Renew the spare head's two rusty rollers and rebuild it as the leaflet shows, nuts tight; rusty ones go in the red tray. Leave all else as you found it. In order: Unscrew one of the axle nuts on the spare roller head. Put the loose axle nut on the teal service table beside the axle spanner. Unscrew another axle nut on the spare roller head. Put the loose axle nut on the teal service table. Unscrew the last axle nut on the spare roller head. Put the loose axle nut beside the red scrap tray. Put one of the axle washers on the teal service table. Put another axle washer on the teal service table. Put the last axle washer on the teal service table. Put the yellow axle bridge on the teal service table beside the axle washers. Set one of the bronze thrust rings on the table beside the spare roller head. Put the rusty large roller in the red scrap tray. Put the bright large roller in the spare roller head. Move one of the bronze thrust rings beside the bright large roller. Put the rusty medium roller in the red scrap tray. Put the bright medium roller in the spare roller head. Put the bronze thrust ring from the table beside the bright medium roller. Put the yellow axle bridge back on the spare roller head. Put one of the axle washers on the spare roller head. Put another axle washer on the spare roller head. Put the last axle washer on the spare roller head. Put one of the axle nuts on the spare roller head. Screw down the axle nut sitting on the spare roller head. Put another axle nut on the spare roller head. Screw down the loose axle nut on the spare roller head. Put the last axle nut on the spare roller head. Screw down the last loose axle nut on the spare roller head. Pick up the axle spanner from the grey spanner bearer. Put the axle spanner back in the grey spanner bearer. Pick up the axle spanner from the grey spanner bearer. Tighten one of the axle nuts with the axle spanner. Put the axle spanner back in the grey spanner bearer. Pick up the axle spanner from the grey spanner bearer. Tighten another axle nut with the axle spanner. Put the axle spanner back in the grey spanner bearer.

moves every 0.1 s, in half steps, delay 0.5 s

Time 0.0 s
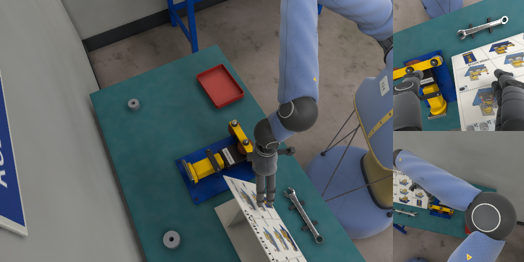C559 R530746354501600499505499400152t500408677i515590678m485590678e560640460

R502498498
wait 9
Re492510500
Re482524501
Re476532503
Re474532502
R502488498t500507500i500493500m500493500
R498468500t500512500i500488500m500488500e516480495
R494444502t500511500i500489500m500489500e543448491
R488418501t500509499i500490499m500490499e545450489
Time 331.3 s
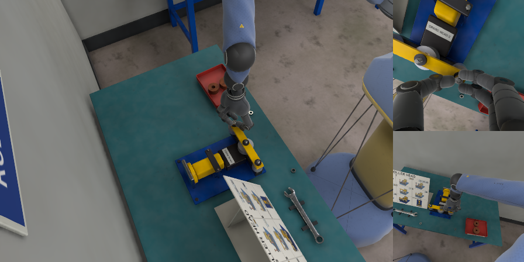C559 R513766416500600500439500580005t500482659i515509660m485510661e521629511

R500498500500592500500m500492496e499516508
R500498500502592500500
R500498500502594500500
R502498500500592500500e500518512
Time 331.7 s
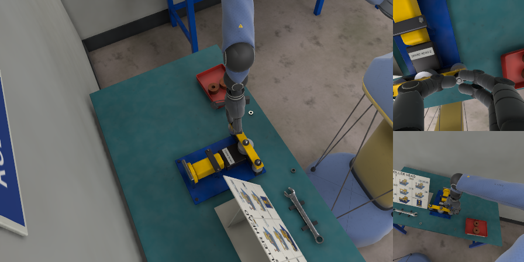C559 R513766416500600500506500600003t500485658i515510660m485511661e520632512

R502498500500592502500
R502498500500592500500e500516510
R502498500500592500500
R502498500500592500500e500516510
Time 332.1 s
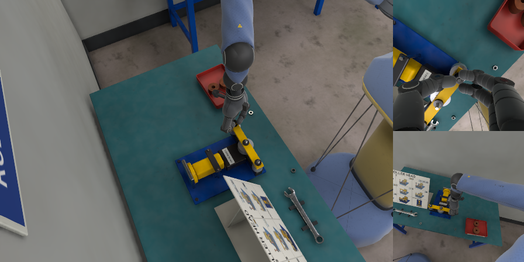C559 R512766416500600500570499571003t500485658i515510660m485511661e519635513

R502498500500592500500
R504498501500592500500e501514508
R504498501500594500500
R504498501500592500500
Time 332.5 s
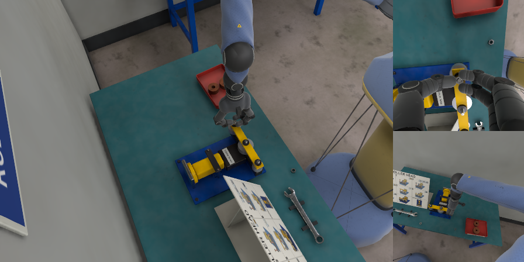C559 R512766416500600500600500508003t500485658i515510660m485511661e519638515

R504498499500592500500e499516504
R504498499500592500500
R504498499500592500500e501512508
R504498499500592500500
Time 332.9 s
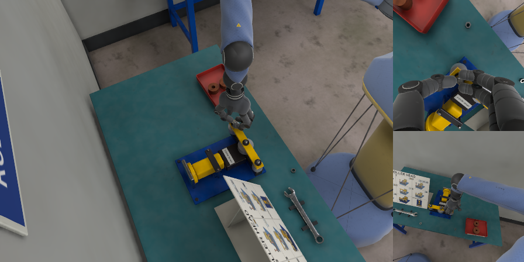C559 R512766417500600500581500441003t500485658i515510660m485511661e519641517

R504498499500592500500e500512502
R505498497500592500500
R505498497500592500500
R503498496500592500500e499512504
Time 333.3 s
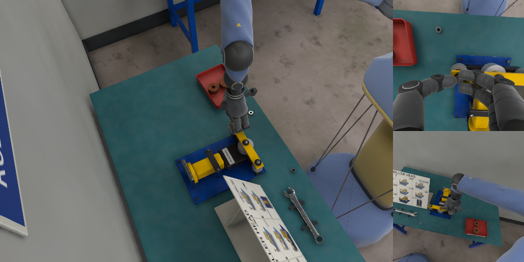C559 R513766417500600500523500403003t500485658i515510660m485511661e519643518

R503498496500592500500
R503498496500592500500e499512504
R503498496500576500500t500503498i500496498m500495497
R503498496500540500500t500501500i500499500m500499500
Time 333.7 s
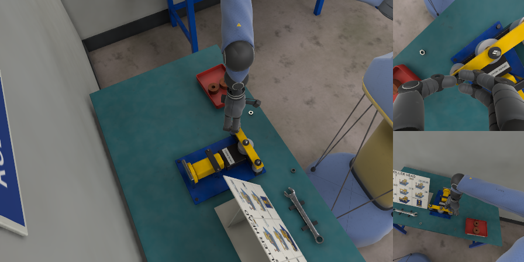C559 R513766417500600500453500412003t500485659i515509660m485511661e519646518

R503498496500514500500t500499500i500502500m500501500
R502498498500504500500t500497500i500503500m500503500
R502500498500502500500t500496500i500505500m500505500
Rt500493500i500509500m500509499
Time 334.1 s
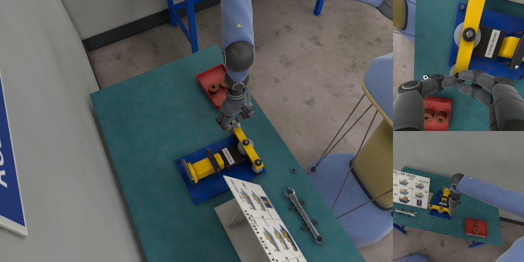C559 R513766417500600500408500462003t500485659i515509660m485511661e519647518

Ri500508500m500507499
Rt500499500m500504499
R504496499t500502500i500502500
hold
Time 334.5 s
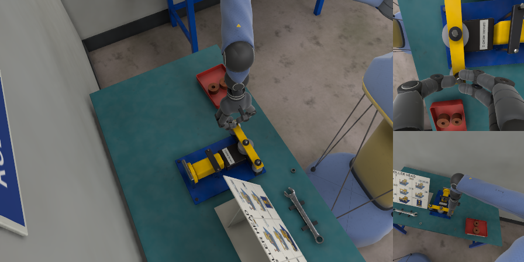C559 R513766416500600500403500474007t500482659i515511660m485512661e518648518

R502496498500496500500
R502496498500464500500e503494507
R502498500500428500500
R502498500500412500500
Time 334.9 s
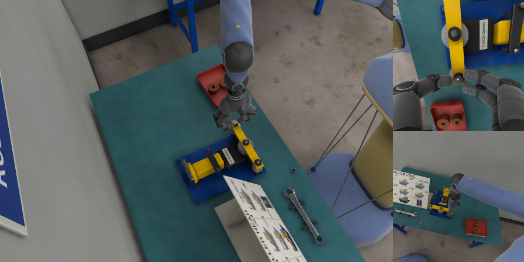C559 R513767416500600500403500474019t500477659i515519660m485519660e518648518

R502496500500408500500e503494505
R502496500500408500500
R502496498500408500500e502490500
R502498500500408500500
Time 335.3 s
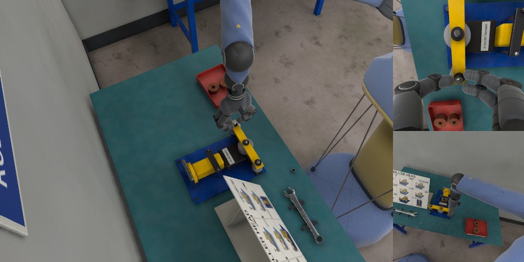C559 R513766416500600500410500456017t500479659i515519660m485519660e519647518

R502496500500408502500e502494498
R502498498500408502500
R500498498500410500500e502490500
R500498500500410500500
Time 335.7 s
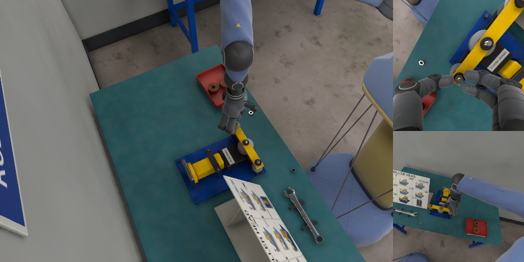C559 R513767417500600500460500408017t500479659i515519660m485519660e519645518

R500496498500408500500
R502496498500408500500e501490494
R502496498500408502500
R502496498500408502500
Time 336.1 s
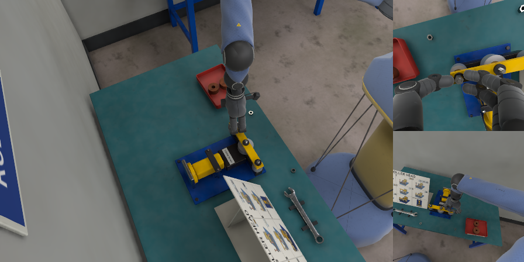C559 R513767417500600500530500405017t500479659i515519660m485519660e519642517

R502498498502410500500e499492494
R503498496502410500500
R503496496500408500500e502490498
R503496496500408500500
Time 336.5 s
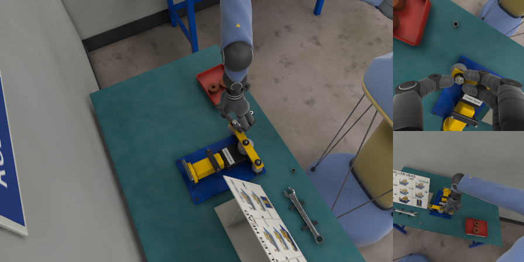C559 R512766417501600500585499447017t500479659i515519660m485519660e519640516

R503496496500408502500e502488500
R502498498500408502500
R504496499500408500500e502490500
R504496499500410500500
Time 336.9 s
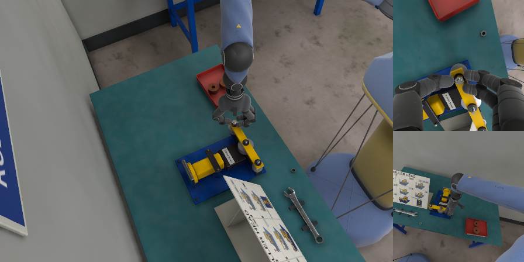C559 R512767416500600500599500514017t500479659i515519660m485519660e519637514

R502496498500410500500e502490498
R504498499500408500500
R505496497500408500500e502490498
R504498499500408500500
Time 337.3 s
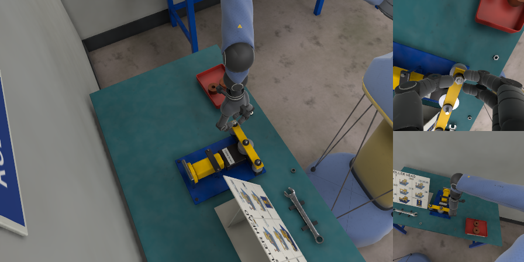C559 R512766416500600500565500576017t500479659i515519660m485519660e520634513

R504498499500408500500e502490498
R504496499500410500500
R504496499500414500500t500504500i500497500m500497500
R504498499500442500500t500505500i500495500m500495500
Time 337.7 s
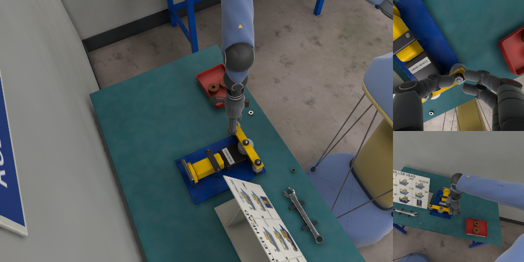C559 R513766416500600500501500600017t500479659i515519660m485519660e520631512

R502496498500476500500t500505500i500495500e500510512
R502496498500494500500t500504500i500495500m500495500e498522514
R502498500500498500500t500503500i500495500m500495500e497526516
R502498500500496500500t500498500i500495500m500495500e498520510
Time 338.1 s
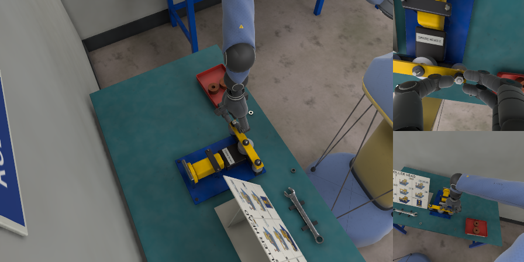C559 R513766416500600500436500577017t500479659i515519660m485519660e520629510

R502498500500500500500i500495500m500495500
R502498498500534502500t500501499i500500499m500499499
R503498496500572502500t500504498i500499499m500499499
R503498496500588500500t500505498m500498498e499514508
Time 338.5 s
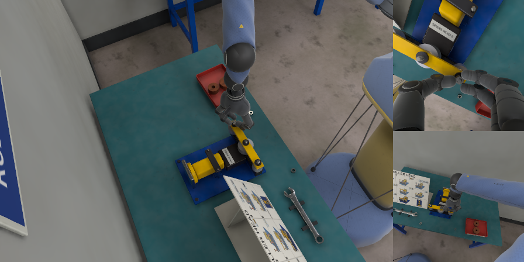C559 R513766416500600500423500563007t500484659i515513660m485514660e520632512

R500498498500592500500t500505498i500498499m500496498
R500498498500592500500
R500498500500592500500t500505498i500497498m500495497e499514506
R500498500500592500500t500505498i500496498m500494497
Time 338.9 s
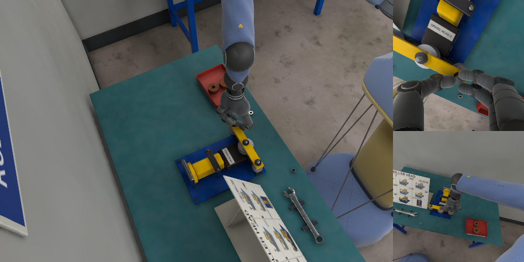C559 R513766416500600500434500575005t500483659i515510660m485511661e520634513

R500498500500592500500
R500498500500592500500t500506497i500495498m500493496e499518506
R502498500500592500500
R502498500500590500500e502502502
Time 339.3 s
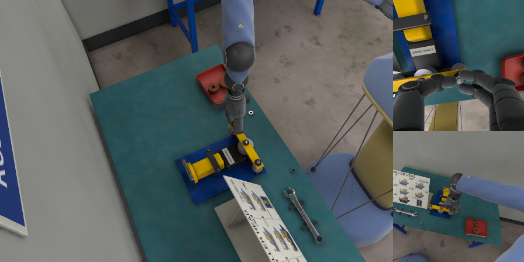C559 R513766416500600500499500600003t500485658i515510660m485512661e520636514

R502498500500588498500e502494498
R502498500500590500500
R504498501500592500500e501510508
R504498501500592500500t500507496i500494497m500492495
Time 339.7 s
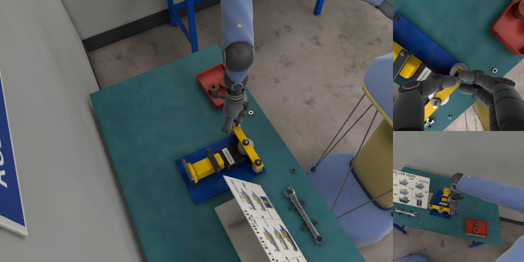C559 R512766416500600500564500576003t500485658i515510660m485512661e519640516

R504498501500592500500
R504498501500592500500e501516508
R504498501500592498500
R504498499500592500500
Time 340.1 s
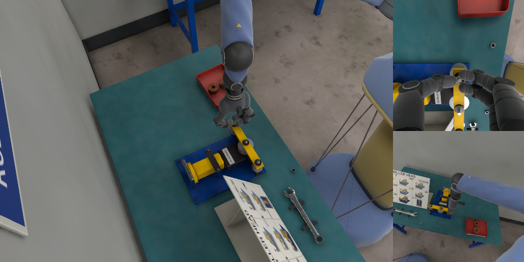C559 R512766416500600500599500517003t500485658i515510660m485512661e520639516

R504498499500592500500e500514510
R504498499500592500500
R504498499500592500500e501512508
R504498499500592500500
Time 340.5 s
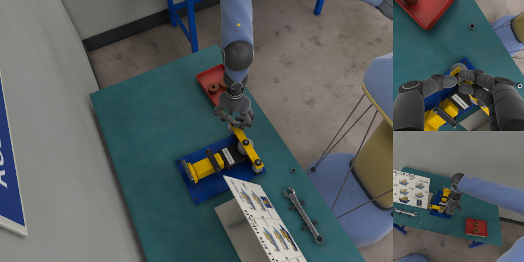C559 R512766417500600500586500449003t500485658i515510660m485512661e519642517

R505498497500592500500e499514506
R505498497500592500500
R505498497500592500500e501512508
R505498497500592500500
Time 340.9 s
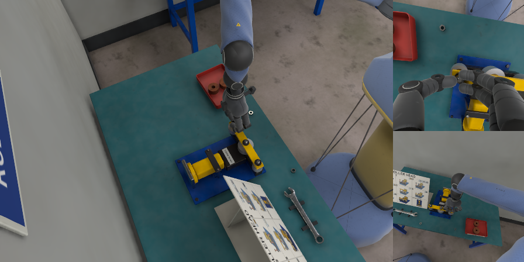C559 R513766417500600500532500405003t500485658i515510660m485512661e519644518

R503498496500592500500e501512508
R503498496500592500500
R503498496500588500500t500506498i500495498m500493496e499512504
R503498496500562500500t500502499i500498499m500497498e500502500
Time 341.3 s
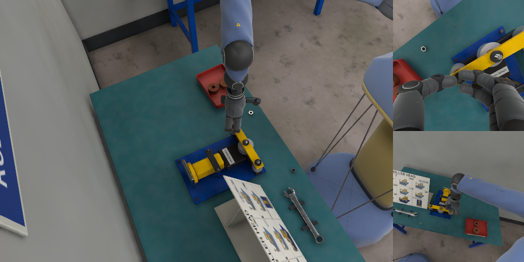C559 R513766417500600500462500407003t500485658i515510660m485512661e519646518

R503498496500526500500t500499500i500501500m500501500e502490500
R503498496500508500500t500498500i500502500m500502500e502484498
Rt500496500i500504500m500504500e502482498
R502496498500502502500t500495500i500505500m500505500
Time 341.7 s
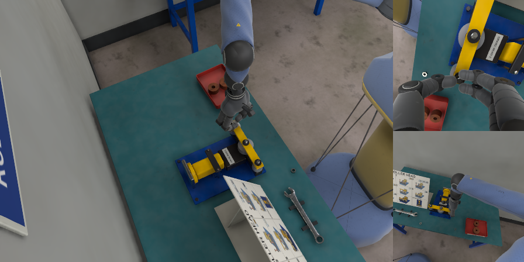C559 R513766417500600500411500454003t500485658i515509660m485512661e519648519

Rt500494500i500508500m500506500
R502496500500500500500t500498500
hold
R502498498500496500500m500501499
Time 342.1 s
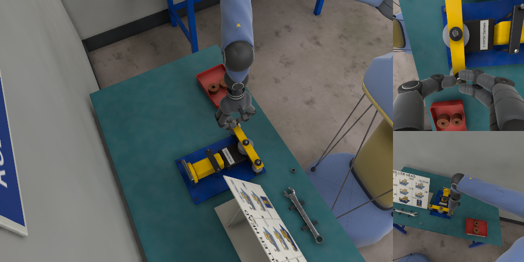C559 R513766416500600500403500474006t500484659i515510660m485513661e519645517

R502498498500468500500
R502498498500430500500e502494500
R504498501502412500500
R504496501502408502500e502492500
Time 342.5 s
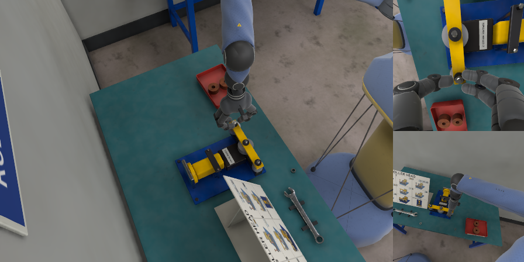C559 R513766416500600500403500475017t500479659i515518660m485519661e519644517

R502498500500408500500
R500496500500408500500e503490505
R500496500500408500500
R502498500500408500500e502492500
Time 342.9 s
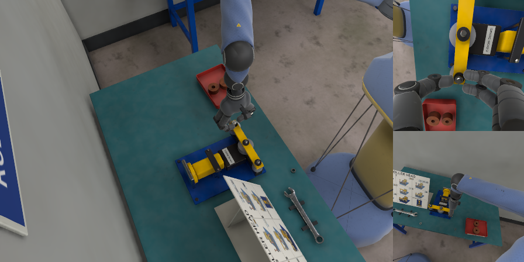C559 R513766416500600500418500442017t500479659i515519660m485519660e519643517

R502500500500408500500
R502496498500408500500e502492500
R502496498500408500500
R500496498500408502500e502490498
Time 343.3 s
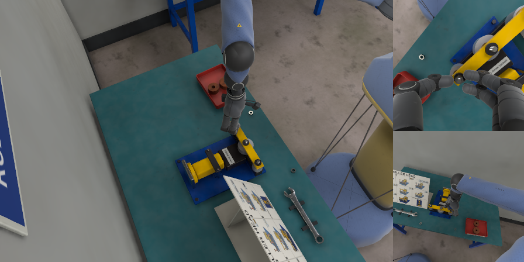C559 R513766417500600500476500403017t500479659i515519660m485519660e519640516

R500498498500408502500
R502498498500408500500e501494494
R502498498500410500500
R501496496500410502500e502490498
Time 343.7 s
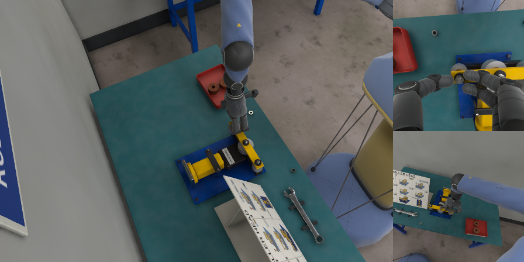C559 R513766417501600500545500411017t500479659i515519660m485519660e520638516

R503496496500408502500
R503498496500408500500e501488494
R502498498500408500500
R502496498500408500500
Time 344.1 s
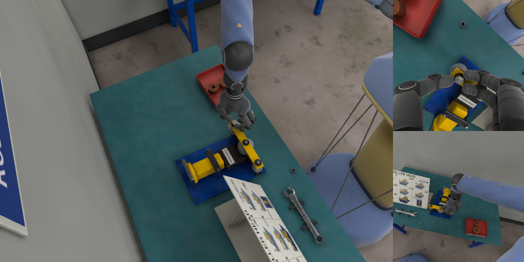C559 R512766417501600500592499461017t500479659i515519660m485519660e520636515

R504498499500408500500e501490494
R502498498500408502500
R505496497500408502500e503488494
R504498499500408500500
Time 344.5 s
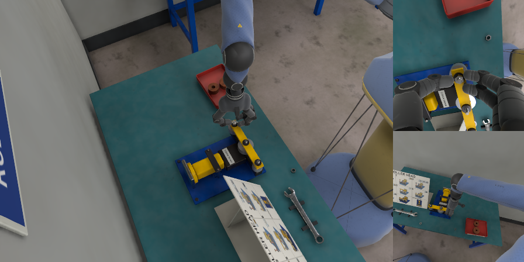C559 R512766416500600500595500531017t500479659i515519660m485519660e520632513

R504498499500408500500e501492492
R504496499500408500500
R504496499500408500500e503488496
R504498499500408500500
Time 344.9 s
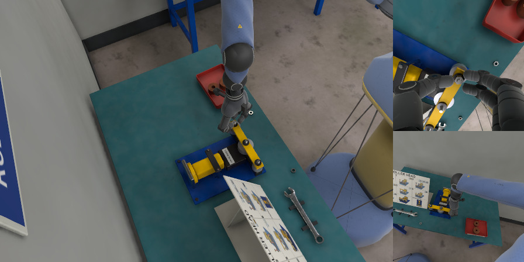C559 R512766416500600500552500585017t500479659i515519660m485519660e520629511

R504498499500408500500e503486496
R504498499500412500500t500503500i500498500m500498500
R504496499500440502500t500505500i500495500m500495500
R502496498500474500500t500505500e498516514
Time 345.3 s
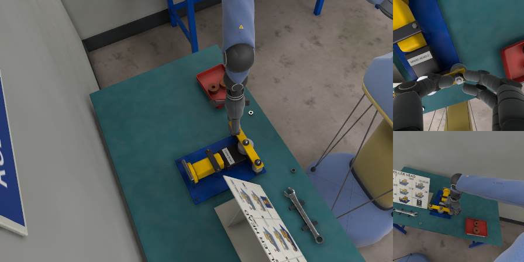C559 R513766416500600500483500599017t500479659i515519660m485519660e521626509

R502498498500492500500t500504500i500495500m500495500e495528517
R502500500500496500500t500503500i500495500m500495500e497526520
R502498498500496500500t500498500i500495500m500495500e497526518
Ri500495500m500495500e496528513
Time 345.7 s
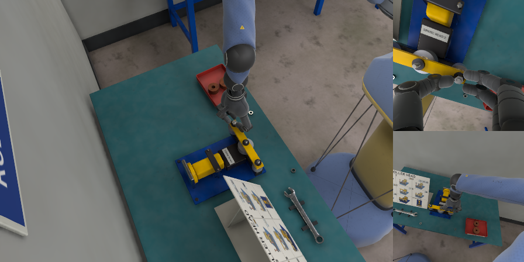C559 R513767416500600500426500567015t500481659i515518660m485518660e521623507

R502498500500498500500i500495500m500499500e497526516
R502498498t500504499i500499499m500498499e498524514
R503498496500528500500t500509496i500496497m500496497e496524510
R503498496500568500500t500508496i500497497
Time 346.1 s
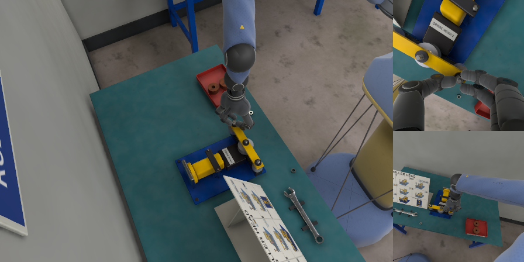C559 R513766416500600500421500561006t500484659i515512660m485512660e521628510

R500498498500588500500t500508497i500495497m500494497
R500498498502594500500t500507497i500494497m500492496e497514504
R500498498502594500500
R500498498500592502500t500508496i500493496m500491495
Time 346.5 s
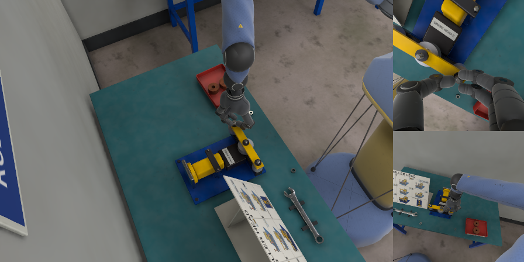C559 R513767416501600500422501562004t500483658i515509660m485511660e520633513

R500498500500592502500e500516512
R500498500500592500500t500509495i500492495m500490494
R500498500500592500500e500514510
R500498500500592500500
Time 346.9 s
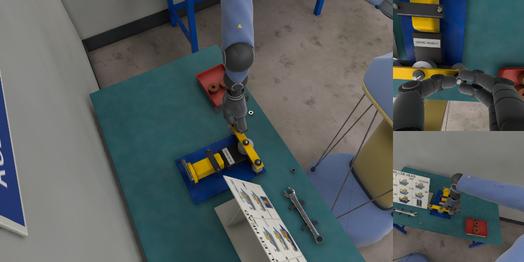C559 R513766416501600500477500597003t500485658i515510660m485511661e519636513

R502498500500592500500t500510495i500491495m500489494e501512508
R502498500500590500500e502496502
R502498500500590500500
R502498500500592500500e501508506
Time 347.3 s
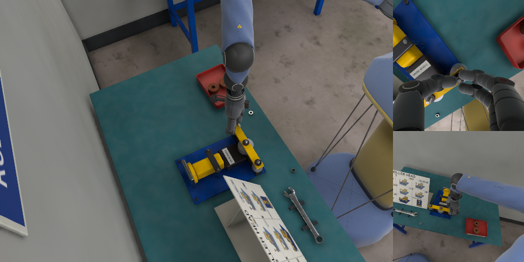C559 R512766416500600500546500589003t500485658i515510660m485511661e519639515

R502498500500592500500
R504498501500592500500
R504498501500592500500e501514508
R504498501500592500500
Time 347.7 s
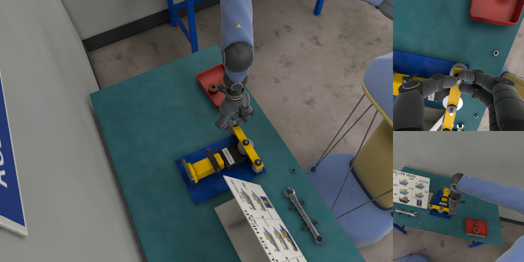C559 R512766416500600500593500538003t500486658i515510660m485511661e519639516

R504498499500592500500
R504498499500592500500e499514506
R504498499500592500500
R504498499500592500500m500488493e501512508
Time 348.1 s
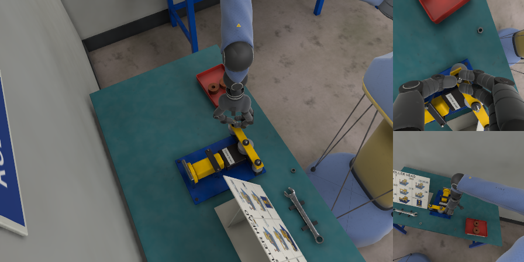C559 R512766417500600500595500468003t500486658i515510660m485511661e519641517

R504498499500594500500
R503498496500592500500e499512504
R503498496500580500500
R503498496500564500500
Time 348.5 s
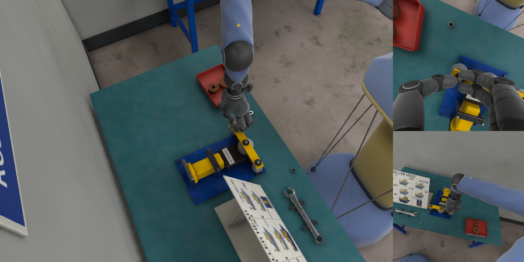C559 R513766417500600500551500414003t500486658i515510661m485511661e519644517

R502498498500554500500e502490500
R502498498500552500500e503472492
R502498498500552500500
R502498498500550500500t500509495i500492495m500489493e501502504
